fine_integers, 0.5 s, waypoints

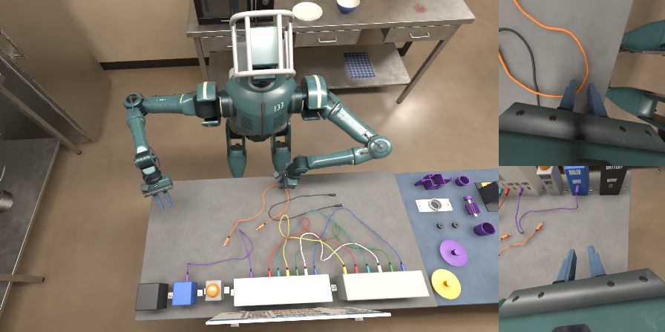R 412 -413 171, 61 19 -77, 29 -96 0, 22. L 289 84 21, 0 -31 -95, -100 0 0, 22. Base. Camera 753 -71 1159, -45 1 -89, 6 100 -2
41202,-41292,17107,-28329,-4185,-10204,2249,28852,8403,2064,20511,-20516,3289,2162,0,0,0

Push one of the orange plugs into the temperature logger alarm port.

41177,-41275,17115,-28328,-4183,-10206,2249,28779,8443,7705,20518,-20513,3299,2162,3,3,1
